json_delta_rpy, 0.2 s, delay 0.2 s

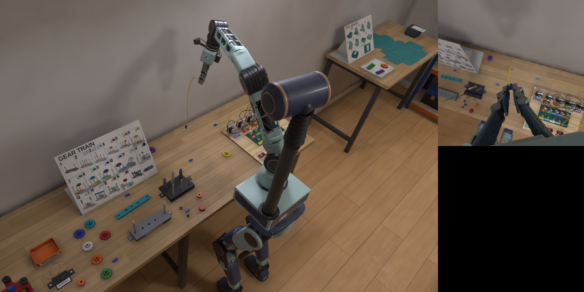R 574 -16 444, 17 11 -98, 54 -84 0, 11. Base. Camera -479 892 1384, 49 -51 -71, -65 -76 9

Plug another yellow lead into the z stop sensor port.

{"arm": {"position": {"x": -13.0, "y": -8.6, "z": 4.1}, "grip": 0.00}}
